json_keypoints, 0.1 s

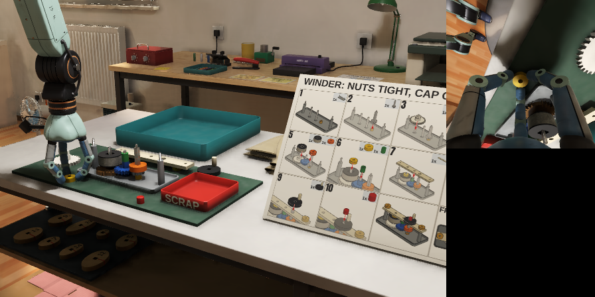R 409 102 22, -1 0 -100, 100 0 -1, 27, tips 0 -22 146, 18 10 146, -18 10 146. Base. Camera -369 -826 460, 80 52 -31, 54 -84 -1
{"arm": {"points": [409.8, 101.8, 142.2, 385.5, 102.4, 22.4, 432.3, 102.4, 22.0], "thumb": [0.0, -22.5, 146.4], "index": [18.1, 9.9, 146.1], "middle": [-18.4, 10.4, 146.0]}, "base": [0.0, 0.0, 0.000]}

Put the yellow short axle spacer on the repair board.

{"arm": {"points": [410.0, 101.8, 141.6, 378.3, 102.4, 21.9, 439.6, 102.4, 21.4], "thumb": [0.0, -29.5, 146.3], "index": [25.1, 14.9, 146.1], "middle": [-25.4, 14.4, 146.0]}}
